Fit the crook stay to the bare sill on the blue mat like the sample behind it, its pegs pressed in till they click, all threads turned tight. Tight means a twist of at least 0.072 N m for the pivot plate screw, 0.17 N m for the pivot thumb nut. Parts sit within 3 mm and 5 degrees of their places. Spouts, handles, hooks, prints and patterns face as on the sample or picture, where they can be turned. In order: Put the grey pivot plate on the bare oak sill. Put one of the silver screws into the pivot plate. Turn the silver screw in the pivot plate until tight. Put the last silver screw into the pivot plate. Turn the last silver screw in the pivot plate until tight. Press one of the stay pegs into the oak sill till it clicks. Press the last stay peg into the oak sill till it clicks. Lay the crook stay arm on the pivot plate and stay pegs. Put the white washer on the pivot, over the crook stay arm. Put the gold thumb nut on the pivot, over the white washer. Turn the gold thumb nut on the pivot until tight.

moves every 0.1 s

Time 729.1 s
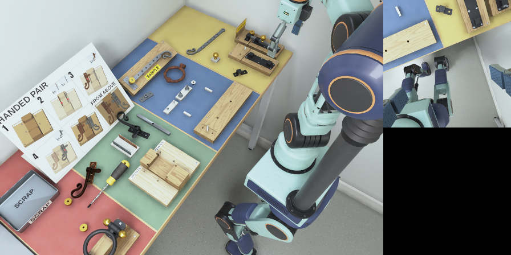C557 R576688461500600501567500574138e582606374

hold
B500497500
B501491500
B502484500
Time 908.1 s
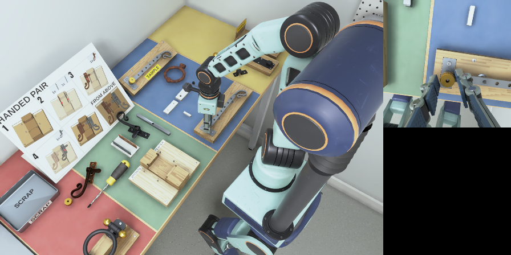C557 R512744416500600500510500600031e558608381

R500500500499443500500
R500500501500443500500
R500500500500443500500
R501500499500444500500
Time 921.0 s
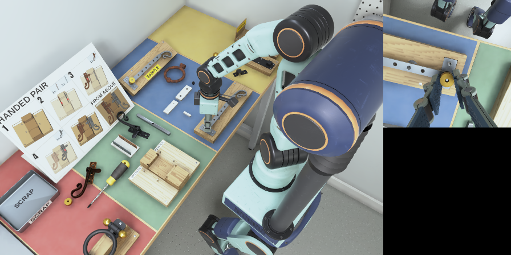C557 R512744417500600500490500400026e554607378

hold
hold
R500500500500499500500
R500500500500491500500
R500500500500481500500
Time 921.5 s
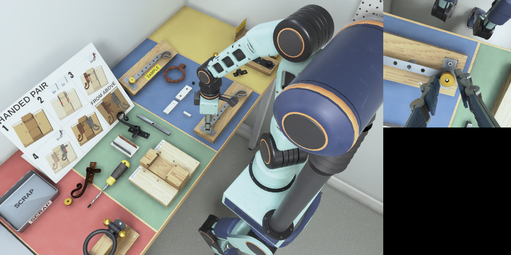C557 R512744417500600500495500400031e554607378

R500500500500465500500
R500500500500451500500
R500500500500444500500
R500500500500443500500
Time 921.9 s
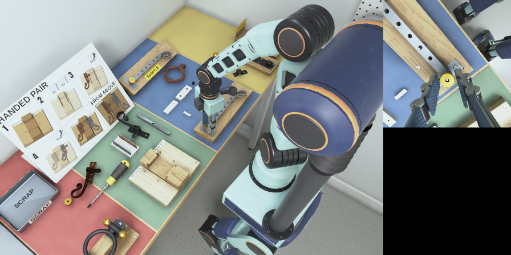C557 R512744417500600500557500418031e554607378

R500500500499443500500e505501505
R500500500499442500500
R500500500499442500500
R500500500500443500500
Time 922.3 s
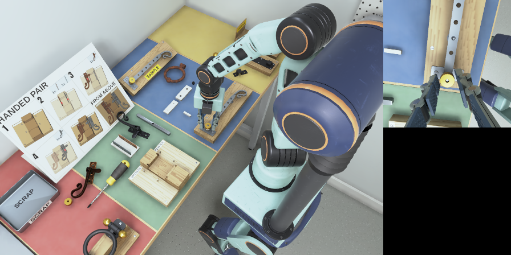C557 R512744416500600500599500490031e556608380

R500500500500442501500
R500500500499442500500
R500500500500443500500e506501507
R500500500500443500500
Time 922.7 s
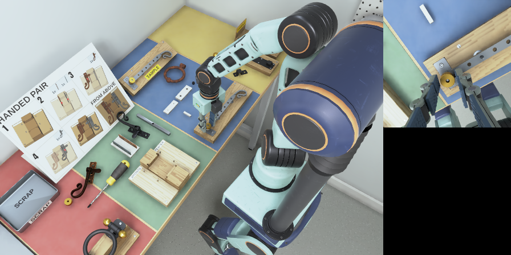C557 R511744416500600500572500569031e557608381

R501500500499443500500
R500500500499442500500
R500500500500442500500
R500500500500442500500e511502511
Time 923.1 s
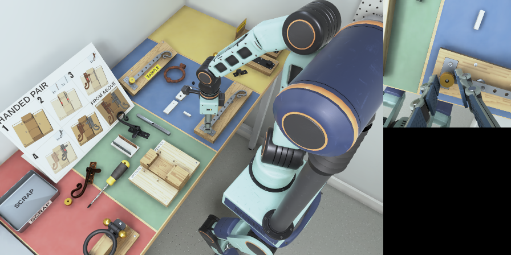C557 R512744416500600500494500600031e560609384

R500500500499444500500
R500500501499444501500
R500500500500442501500
R500500499500442500500e520509523
